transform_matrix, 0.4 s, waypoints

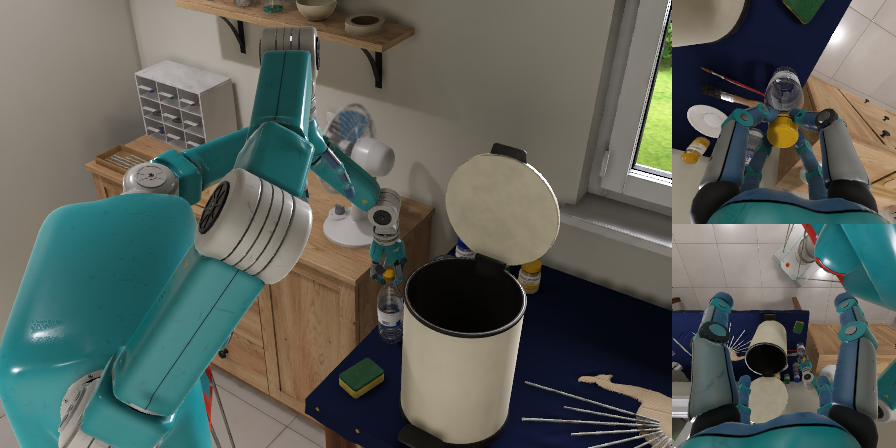R 291 11 1491, 0 0 -100, 0 100 0, 126, tips 0 -73 123, 72 0 123, 0 72 123, -72 0 123. L 527 447 963, 8 7 -99, -92 -39 -10, 22, tips 0 17 123, 18 0 123, 0 -19 123, -17 0 123. Camera 225 -846 2023, 11 82 -56, 99 -15 -3
right matrix: -1.000 0.000 -0.002 0.291 0.000 1.000 0.000 0.011 0.002 0.000 -1.000 1.491; gripper: 0.126; thumb: 0.000 -0.073 0.123; index: 0.072 0.000 0.123; middle: 0.000 0.072 0.123; ring: -0.072 0.000 0.123
left matrix: 0.394 -0.916 0.076 0.527 -0.918 -0.390 0.071 0.447 -0.036 -0.097 -0.995 0.963; gripper: 0.022; thumb: 0.000 0.017 0.123; index: 0.018 0.000 0.123; middle: 0.000 -0.019 0.123; ring: -0.017 0.000 0.123

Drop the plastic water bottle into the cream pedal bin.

right matrix: -1.000 0.000 -0.001 0.290 0.000 1.000 0.001 0.011 0.001 0.001 -1.000 1.491
left matrix: 0.411 -0.908 0.081 0.530 -0.911 -0.407 0.063 0.439 -0.025 -0.099 -0.995 1.050; gripper: 0.007; thumb: 0.000 0.008 0.118; index: 0.005 0.000 0.117; middle: 0.000 -0.006 0.118; ring: -0.006 0.000 0.117
